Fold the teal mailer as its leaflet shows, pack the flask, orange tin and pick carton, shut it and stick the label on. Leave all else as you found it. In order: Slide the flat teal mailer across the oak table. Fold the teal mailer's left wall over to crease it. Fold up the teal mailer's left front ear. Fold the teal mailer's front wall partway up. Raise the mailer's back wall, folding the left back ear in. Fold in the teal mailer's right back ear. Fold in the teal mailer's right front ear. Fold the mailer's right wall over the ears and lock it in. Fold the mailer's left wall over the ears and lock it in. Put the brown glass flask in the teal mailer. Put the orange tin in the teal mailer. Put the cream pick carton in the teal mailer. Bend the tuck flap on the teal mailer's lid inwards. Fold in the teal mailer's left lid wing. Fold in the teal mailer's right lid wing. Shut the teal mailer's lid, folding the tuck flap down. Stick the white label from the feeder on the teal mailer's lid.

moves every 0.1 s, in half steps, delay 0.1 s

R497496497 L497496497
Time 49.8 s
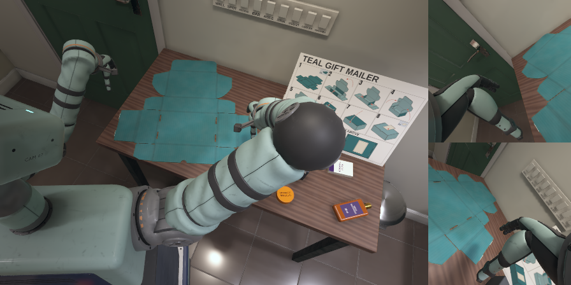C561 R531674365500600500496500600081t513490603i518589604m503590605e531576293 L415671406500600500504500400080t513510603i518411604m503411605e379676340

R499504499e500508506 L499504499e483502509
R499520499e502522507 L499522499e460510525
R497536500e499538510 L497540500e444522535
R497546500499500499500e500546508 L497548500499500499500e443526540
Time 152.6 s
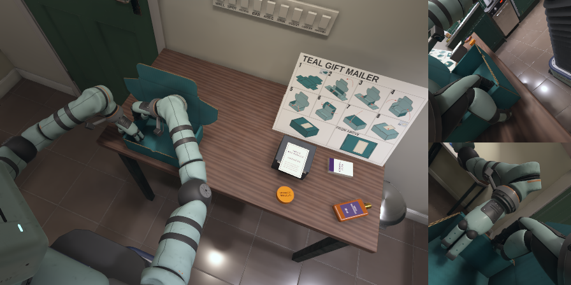C561 R434701386467594514414465538000t513538601i519545606m503537603e489674305 L426715372488599504406488532026t512480604i518442605m503442605e351686344

R503516497 L500490500
R511488491 L500452503
R525456482t498499501i500499500 L497414506499500499500
R545440468t498489503i501509502m499511503 L485404505497498494500
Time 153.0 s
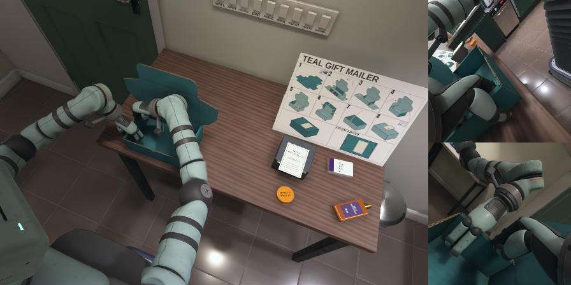C561 R435699386469594513414466538000t512538601i519543606m503539604e493674304 L426709373489599504406488532026t512480604i518442605m503442605e350681347

R564446453t498471504i501525503m499528504 L466412501498498487500e470468508
R576460443499500499500t499462502i502532501m500536502 L442430503497494480500
R584472441497500494500t500467499i500529498m501531498 L421448508492492473500
R588484443494504492500t501481498i498519497 L407458511492490468500
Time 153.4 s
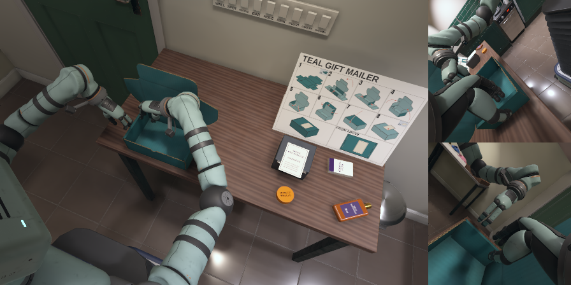C561 R447690378470594514414467538036t510515605i520563609m501564609e505674299 L419693374498600502405497530026t512480604i518442605m503442605e342676347

R589490444491506489500i498511497m501509498 L400464512492490465500
R589494444491508486500i499507498 L397466512492490465500e430520452
R591498443491508483500t501499500 L398466511491490463500e441520452
R592498441490508485500i500504498 L398468511491490463500e448516453
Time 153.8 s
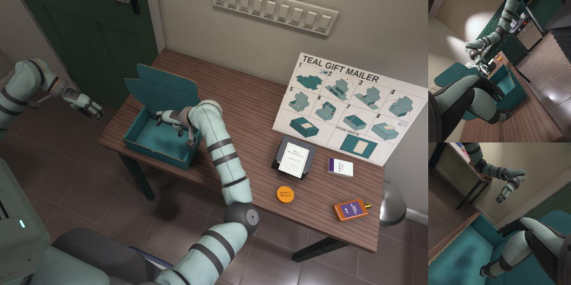C561 R469688364480597511413477544072t511496604i518578607m503582606e524671284 L396683377527596497406527521026t512480604i518442605m503442605e320680335

R592498444490510485500i500504498 L397468512491490466500e454510456
R592500444491512486500t501501501i499504498 L398468511491490466500e461508463
R592504444493514490500 L405470509492490468500
R594508445493518493500i500503498 L442482506495494479500
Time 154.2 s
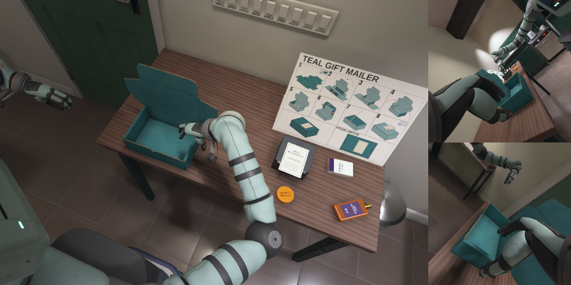C561 R489688352491599506416489553072t512496604i518579607m503583606e536668271 L375675380552585494416552511026t512480604i518442605m503442605e311682325

R594508445496520496500i500503498
R594512445497520497500i500503498 L499500499
R594512445496522499500i500504498
R592512447496522499500i500504498
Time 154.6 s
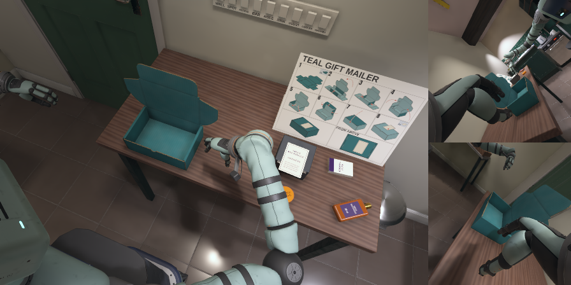C561 R510690340494600504424493565071t513497605i517578607m503583606e543665253 L370674381557582494419558509026t512480604i518442605m503442605e310682325

R589510447499522499500i500504498
R591510446497522497500i500504498
R592512447497522497500i501503498
R591512448497522497500i501503498
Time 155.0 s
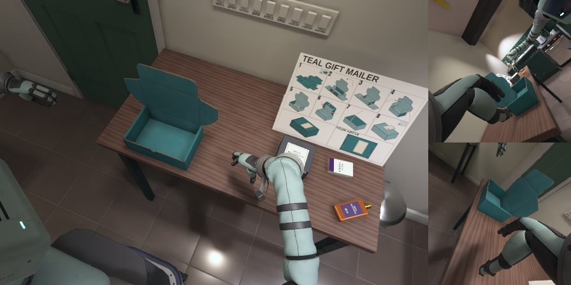C561 R530693329496600503437495577071t513497605i517579607m503583606e546661237 L370674381557582494419558509026t512480604i518442605m503442605e310682325

R592512447497522497500i500503498
R589510447497522497500i500504498
R589510447497522497500i500504498
R589510447497522497500i500504498
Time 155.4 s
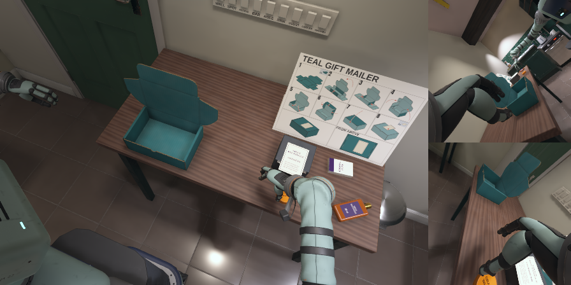C561 R550696317498600502450497587071t513497605i517578607m503583606e546657226 L370674381557582494419558509026t512480604i518442605m503442605e310682325

R591512446497522497500i500504498
R589512447497522497500i500504498
R589512447497522497500i500503498
R589510447497522497500i501503498
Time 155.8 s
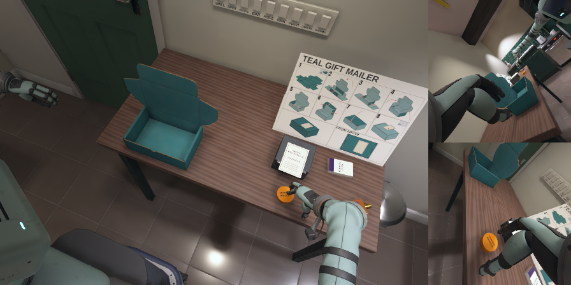C561 R570699306499600501466499594071t513497605i517579607m503583606e545655221 L370674381557582494419558509026t512480604i518442605m503442605e310682325

R584510450497520497500i501503498
R552506469499512499500i500504498
Ri500504498
Ri500504498
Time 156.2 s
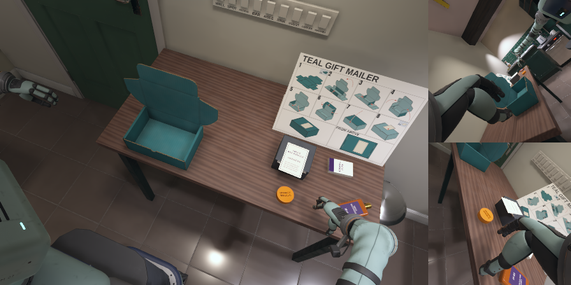C561 R585701297499600500477500597071t513497605i517578607m503583606e545656221 L370674380557582494419558509026t512480604i518442605m503442605e310682325

Ri500504498
Ri500503498
Ri500503498
R497496500i500503498
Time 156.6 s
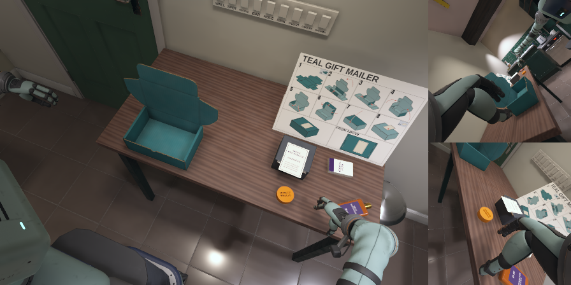C561 R585701298500600499477500597071t513497605i517578607m503583606e545656221 L370674381557582494419558509026t512480604i518442605m503442605e310682325

Ri500504498 L498498496
R496496499i501504498
R496496499i501504498
Ri500504498 L499496499
Ri500504498
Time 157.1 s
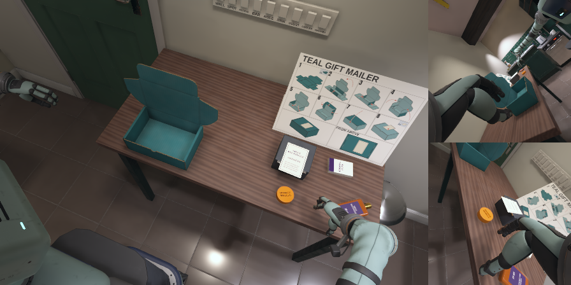C561 R584701298500600499477500597071t513497605i518579607m503583606e545656221 L370674380557582494419558509026t512480604i518442605m503442605e310682324

Ri500503498 B503497500
Ri500503498 B510488500
Ri500503498 B520476499
Ri500504498 B529467499
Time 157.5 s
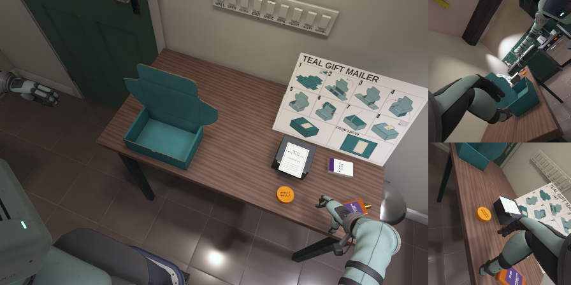C561 R587700299501600500477501597071t513497605i517578607m503583606e548656222 L373674381558581494419558509026t512480604i518442605m503442605e313682326

Ri500504498 B534462499
Ri501504498 B535462499
R497494497i501504498 B530466499
Ri500504498 B522475500
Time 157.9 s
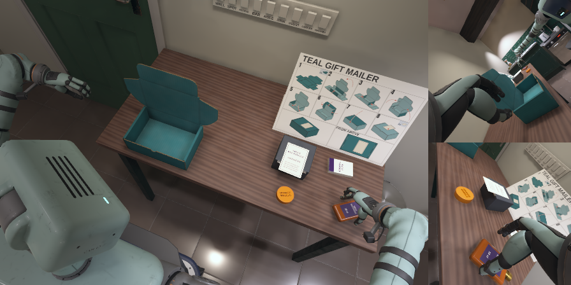C561 R613703308499600499477501597071t513497605i518579607m503583606e572656230 L399674391557582493418557509026t512480604i518442605m503442605e337682335

Ri500503498 B511488500
Ri500503498
Ri500503498
Ri500504498
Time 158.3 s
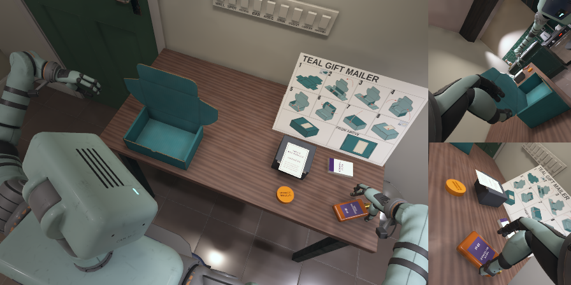C561 R615701308500600500477500597071t513497605i517578607m503583606e576655231 L401674391557582493419558510026t512480604i518442605m503442605e341682336

Ri500504498
Ri500504498
Ri500504498
Ri501503498
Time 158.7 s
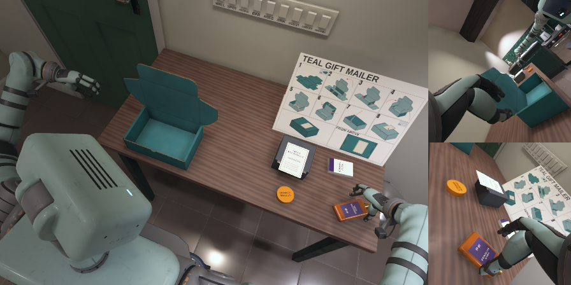C561 R615702309500600499477501597071t513497605i517579607m503583606e576656232 L402674392557582493419557510026t512480604i518442605m503442605e341682336

Ri501503498
Ri500503498
R499498499i500504498
R500518500i500504498
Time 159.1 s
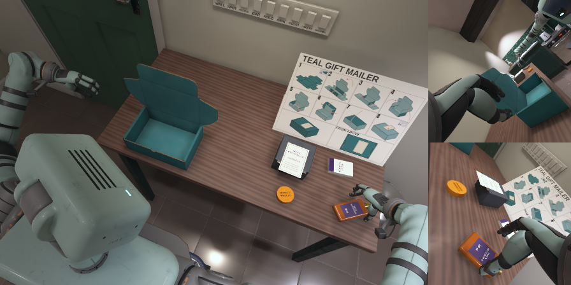C561 R615701308500600499477500597071t513497605i517578607m503583606e576656231 L401674392557582493419558510026t512480604i518442605m503442605e341682336

R500544503i500504498
R499556501501498499500i500504498
R499554501i500504498
R499546499i500503498
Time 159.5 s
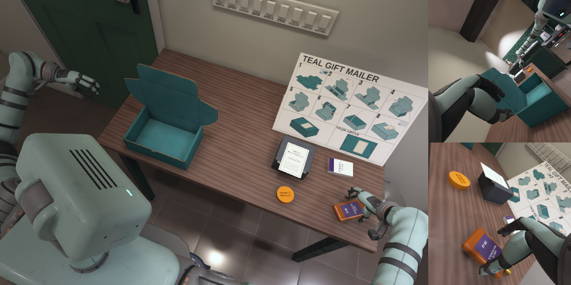C561 R615711309500600500476500597071t513497605i517579607m503583606e575661233 L401674392557582493419558510026t512480604i518442605m503442605e341682336

R499536499500500500500i500503498
R499522499i501503498
Ri501504498
R497498497i501505498
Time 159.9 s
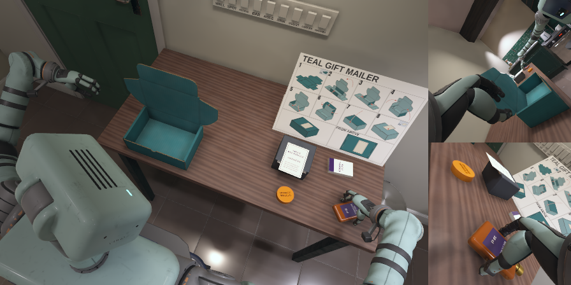C561 R615718309500600500476500597071t513497605i518579607m503583606e575667234 L401674392557582493419557510026t512480604i518442605m503442605e341682336

Rt500501500i500506498
Rt500506500i500502498m501494500
Rt500511500i500496499m501489500
Rt500511500i500495499m500489500
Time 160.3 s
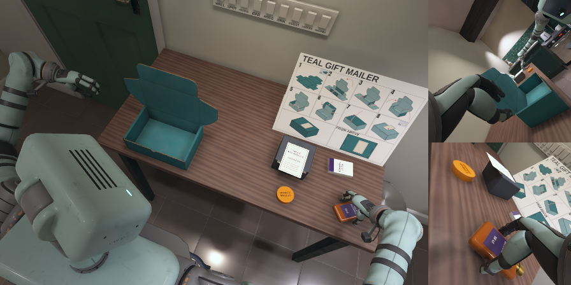C561 R615718309500600500476500597063t513502605i518579606m504577606e575667234 L401674392557582493419558510026t512480604i518442605m503442605e341682336

Rt500509500i500492499m500490500
Rt500498500i500491500m500500499
Rt500506500i500499500m500498499
Rt501518499i500495501m500494499
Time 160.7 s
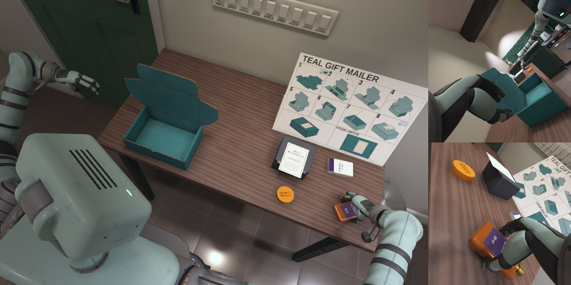C561 R615718309500600500476500597056t513504605i518572606m503573605e575667234 L401674392557582493419558510026t512480604i518442605m503442605e341682336

Rt502529496i500489500m500491499
Rt501528495i499486499m500490498
Rt501527495i499485499m500488498
Rm500487498
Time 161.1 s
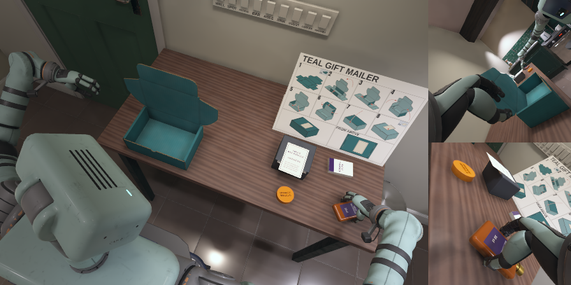C561 R615718309500600500476500597052t513508605i517573606m503573605e575667234 L401674392557582493419557510026t512480604i518442605m503442605e341682336

Ri500484499
hold
R499480499
R499458499
R499436499
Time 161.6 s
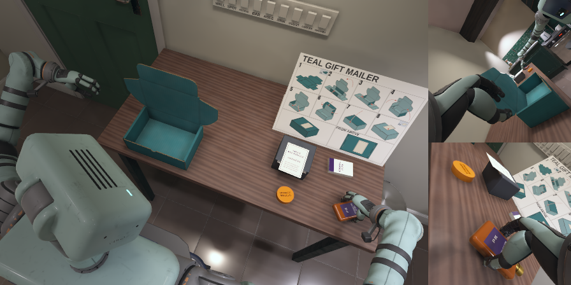C561 R615717309500600500476500597052t513508605i517573606m503573605e575666234 L401674392557582493419557509026t512480604i518442605m503442605e341682336

R497420497
R489418500
R478426506500498500500
R456444514500494500500t500526495m501488498
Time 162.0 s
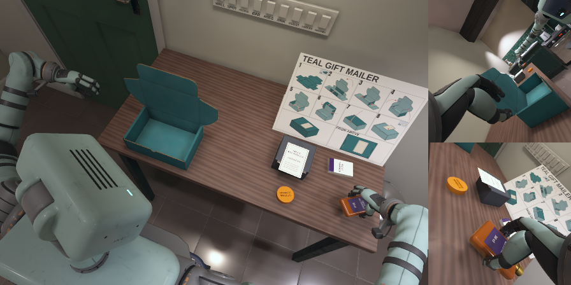C561 R614700310500600500476500597052t513508605i517573606m503573605e576655231 L401674392557582493419557510026t512480604i518442605m503442605e341682336

R434462520500490500500
R417476526501488501500e498478490
R406484529501488501500e498482493
R400490532500486500500e500490500
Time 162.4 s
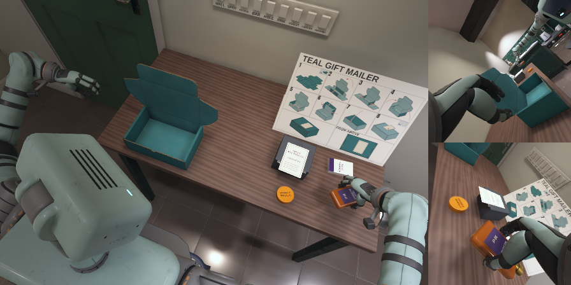C561 R602694314500600500470500595052t513508605i518573606m503573605e576651229 L401674392557582493419558510026t512480604i518442605m503442605e341682336

R397492532501486501500
R399490533501486501500
R399488533501486501500
R399490533501486501500
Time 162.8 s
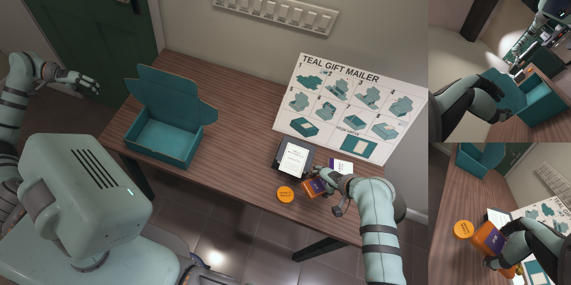C561 R580693322501600500460501592052t513508605i518573606m504573605e576649230 L401674392557582493419557509026t512480604i518442605m503442605e341682336

R400490532501484501500
R399490533501484501500
R399490533501486501500
R399490533501486501500
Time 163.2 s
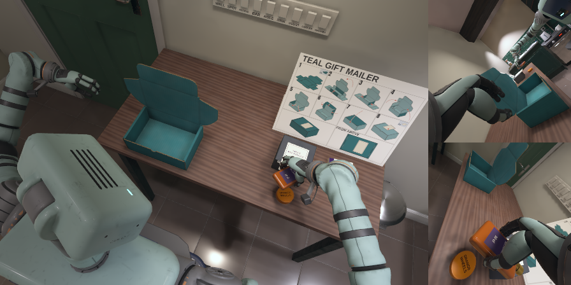C561 R556691330501600500449500586052t513508605i518573606m504573605e577653241 L401674392557582493419557510026t512480604i518442605m503442605e341682336

R399490533501486501500
R399490533501486501500
R399490533500486500500
R399490533500486500500
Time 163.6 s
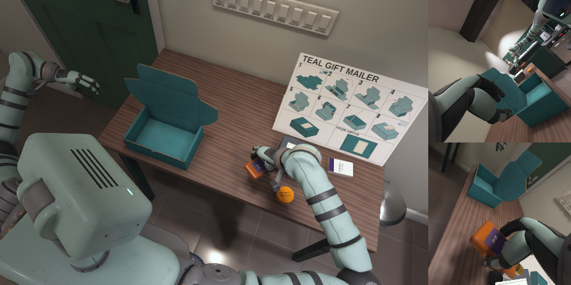C561 R536690337500600500442500581052t513508605i518573606m504573605e577658252 L401674392557582493419557509026t512480604i518442605m503442605e341682336

R402490533501486501500
R402492533501486501500
R402494533501488501500
R403496535501488501500
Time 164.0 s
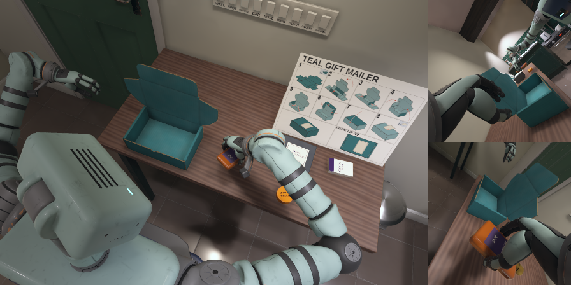C561 R515689345501600500434501575052t513508605i518573606m504573605e572662271 L401674392557582493419557509026t512480604i518442605m503442605e341682336

R403498535501490501500e447522585
R403500538501490501500
R403502538501492501500
R405504536501492501500
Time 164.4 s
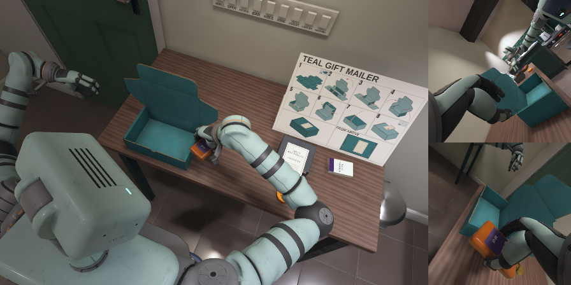C561 R490690355500600500427501568052t513508605i518573606m504573605e558666294 L401674392557582493419558510026t512480604i518442605m503442605e341682336

R406504538501490501500
R405502539501490501500
R406502538501492501500
R406502538501492501500
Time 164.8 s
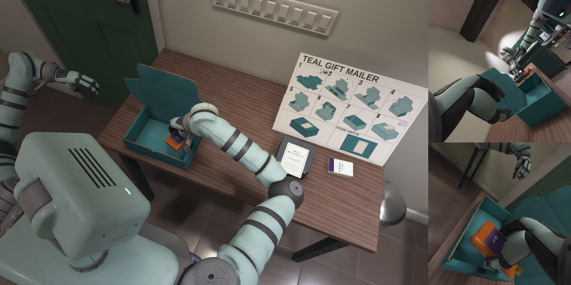C561 R472691363500600499423501564052t513508605i518573606m504573605e546666306 L401674392557582493419558509026t512480604i518442605m503442605e341682336

R406502538501492501500e411506547
R406502538501492501500
R406504538501492501500
R434500526501494501500
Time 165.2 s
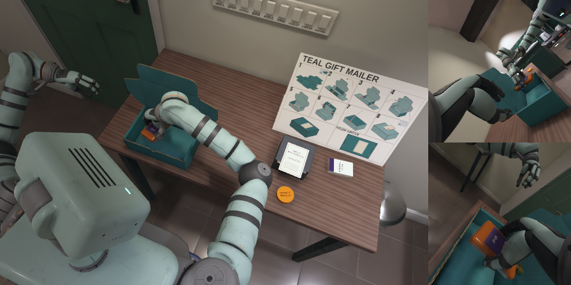C561 R448693372501600499418501558052t513508605i518573606m504573605e521665318 L401674392557582493419558509026t512480604i518442605m503442605e341682336

R475498509
R500496500503500503500
hold
hold
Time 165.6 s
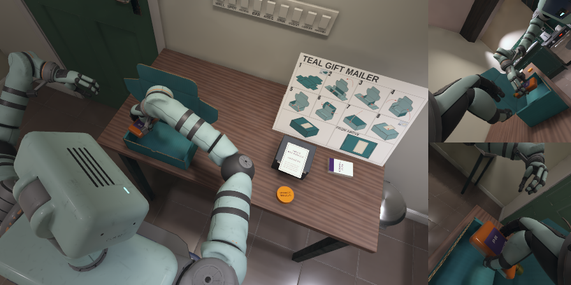C561 R442693375500600500417500556052t513508605i518573606m504573605e518665319 L401674392557582493419558509026t512480604i518442605m503442605e341682336

R504512501
R509536505501500501500
R510554504
R507564501
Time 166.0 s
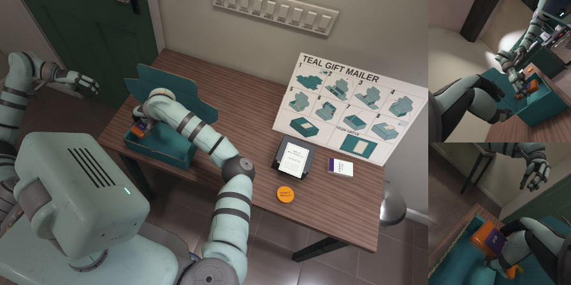C561 R443699376499600500417499556052t513508605i518573606m504573605e519670318 L401674392557582493419558509026t512480604i518442605m503442605e341682336

R503564497
R501558496
R501546496
R501534496t500524496i499486499m500489499
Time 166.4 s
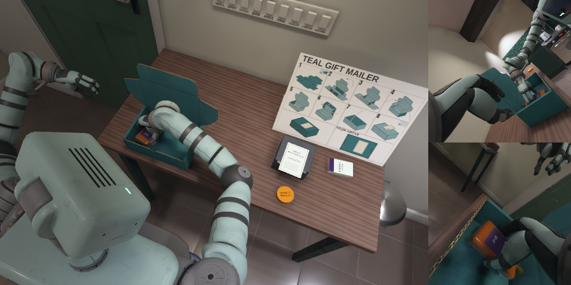C561 R443714376499600500417499556052t513508605i518573606m504573605e517678315 L401674392557582493419558509026t512480604i518442605m503442605e341682336

R501516499t500511499i500494500m500495500
R501502499t500499500i500501500m501500500
Rm500501500
R501496496t500499500i500502500m500502500
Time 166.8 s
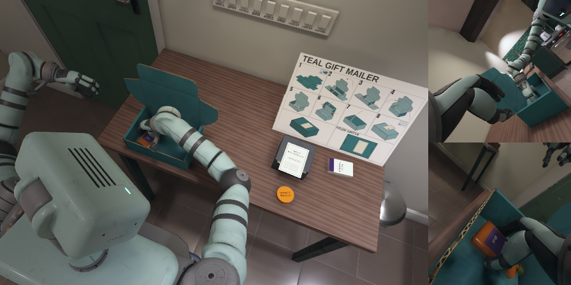C561 R443718376499600500417499556055t513506605i518574606m504574606e517679314 L401674392557582493419558509026t512480604i518442605m503442605e341682336

Rt500499500i500502500m500502500
Rt500497500i500504500m500504500
hold
Ri500501500
Ri500498500
Ri500496500
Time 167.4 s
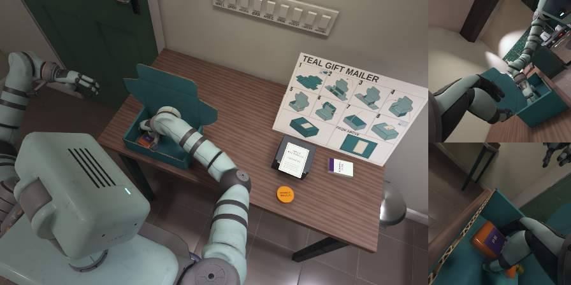C561 R443717376499600500417499556062t512503605i518576606m504579606e517679314 L401674392557582493419558509026t512480604i518442605m503442605e341682336

Ri500496500
Rt500497500i500498500m500499500
Ri500500499
Rt500498500i500501500
hold
R504496496i500501500
Rt500501500i500501500
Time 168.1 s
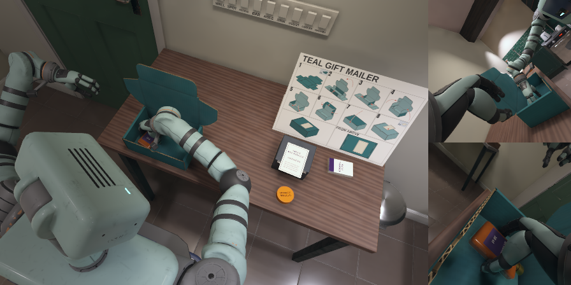C561 R443717376499600500417499556064t512500605i518576606m504578606e517679314 L401674392557582493419558509026t512480604i518442605m503442605e341682336

hold
hold
R500466497
R500436497
R501420496
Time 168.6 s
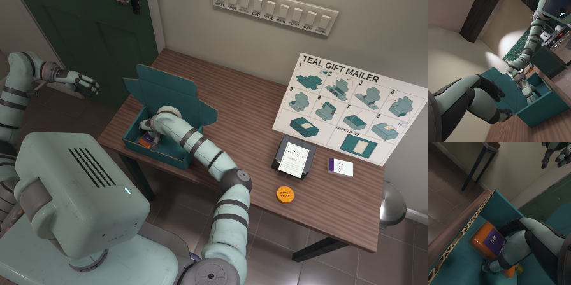C561 R444713376499600501417499556064t512501605i518577606m504578606e518676316 L401674392557582493419558509026t512480604i518442605m503442605e341682336

R503414491
R507412487
R517418483t500496500i500505500m500504500
R539436476t500495500
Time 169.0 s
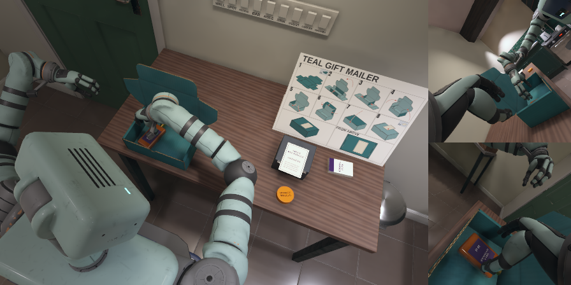C561 R445695374499600501417499556064t512501605i518577606m504578606e522666318 L401674392557582493419558509026t512480604i518442605m503442605e341682336

R561458467
R583478463
R597494460500502500500
R599502457
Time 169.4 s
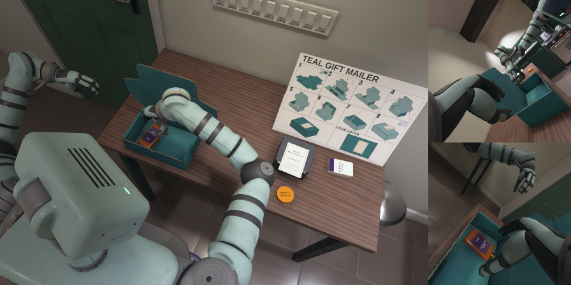C561 R456687369499600501417499556073t512496605i518582606m504582606e533664314 L401674392557582493419558509026t512480604i518442605m503442605e341682336

R599500457e575514444
R601500458e571512440
R601502458e569506433
R602502457e565504429
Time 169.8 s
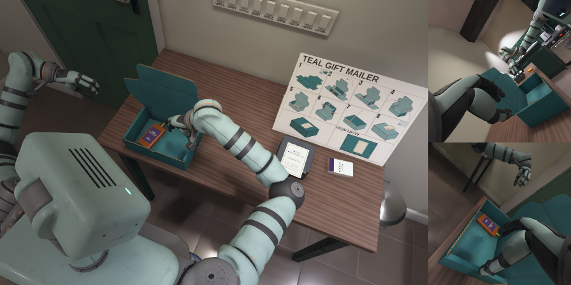C561 R478688360499600502418498557073t512496605i518582606m504582606e551666302 L401674392557582493419558509026t512480604i518442605m503442605e341682336

R602502457
R602502457
R601502458497502500500
R599504457
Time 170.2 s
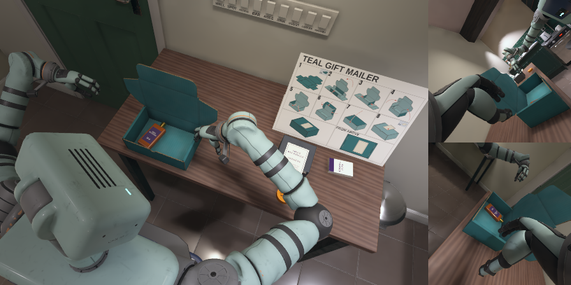C561 R502688350499600502418498557073t512496605i518582606m504582606e567666281 L401674392557582493419558509026t512480604i518442605m503442605e341682336

R599504454
R601506452e531494419
R601508452e524494420
R599508454499502499500e519488422
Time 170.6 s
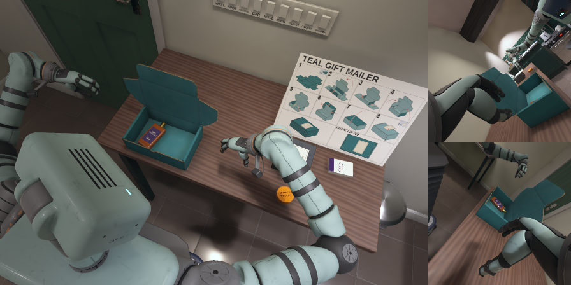C561 R524690340499600501418499558073t512496605i518582606m504582606e574664262 L401674392557582493419558509026t512480604i518442605m503442605e341682336

R598506452e514484425
R598508452
R598510452
R594514454500502500500
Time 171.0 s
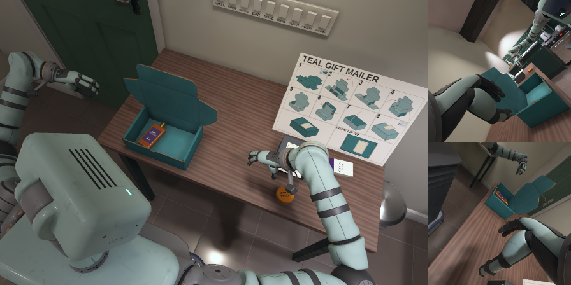C561 R545691330499600501419499558073t512496605i518582606m504582606e577660246 L401674392557582493419558510026t512480604i518442605m503442605e341682336

R587520458
R570538464
R549552475
R527536487
